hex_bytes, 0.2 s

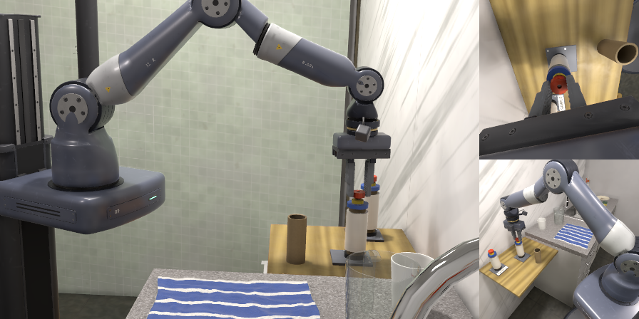R 256 320 1176, 0 100 0, -99 0 -10, 26. Base. Camera 476, 0 21 98, 100 -1 0

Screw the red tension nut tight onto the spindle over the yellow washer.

8027F88007FF8039BAE53800800800
